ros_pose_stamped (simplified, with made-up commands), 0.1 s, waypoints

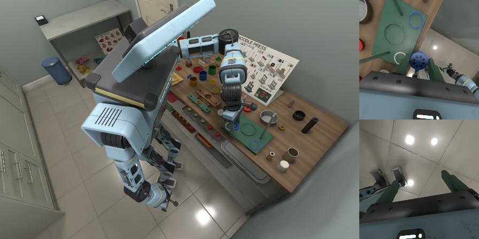R 118 -301 393, 0 0 -100, -2 -100 0, 110. L 456 20 1010, 23 -9 -97, -40 -92 -1, 45. Base. Camera 366 -497 1716, -21 56 -80, 96 26 -8
right_pose: {position: {x: 0.1182, y: -0.3006, z: 0.3928}, orientation: {x: -1.000, y: 0.008, z: -0.001, w: 0.001}}
right_gripper: {position: 0.1100}
left_pose: {position: {x: 0.4562, y: 0.0201, z: 1.0098}, orientation: {x: 0.971, y: -0.203, z: 0.125, w: 0.023}}
left_gripper: {position: 0.0454}
base: {forward: 0.0000, left: 0.0000, turn_left: 0.000}

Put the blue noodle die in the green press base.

right_pose: {position: {x: 0.1176, y: -0.3002, z: 0.3933}, orientation: {x: -1.000, y: 0.000, z: 0.000, w: 0.000}}
left_pose: {position: {x: 0.4560, y: 0.0202, z: 1.0097}, orientation: {x: 0.970, y: -0.206, z: 0.126, w: 0.019}}
left_gripper: {position: 0.0429}
base: {forward: 0.0002, left: -0.0002, turn_left: 0.000}
